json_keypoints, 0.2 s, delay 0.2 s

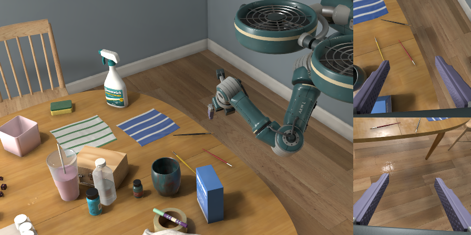R 308 -75 240, 34 63 -70, 92 -36 12, 80. L 219 374 304, 55 -31 -78, -30 -94 17, 80. Camera -913 1193 1255, 72 -40 -57, -52 -85 -5
{"right": {"points": [267.1, -149.9, 324.6, 261.4, -56.3, 234.5, 353.8, -92.8, 246.3]}, "left": {"points": [153.6, 412.1, 397.4, 204.2, 327.5, 312.6, 234.3, 421.4, 295.9]}}

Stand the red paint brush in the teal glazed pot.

{"right": {"points": [267.1, -150.1, 324.6, 261.5, -56.6, 234.5, 353.8, -93.0, 246.3]}, "left": {"points": [210.6, 340.6, 340.0, 265.4, 308.2, 235.7, 265.5, 354.1, 231.6]}}
